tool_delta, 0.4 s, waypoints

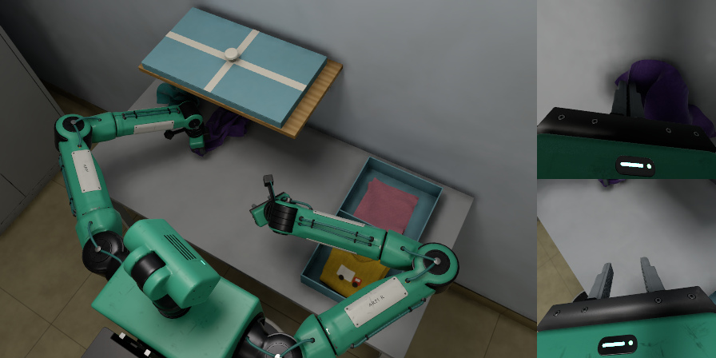R -114 1244 641, -33 75 58, 87 0 49, 43. L -356 1439 970, 0 100 -1, -12 1 99, 2. Base. Camera 1452, -7 86 50, 100 8 0

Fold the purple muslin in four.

R500500500 L502497493500500500498 B500500500
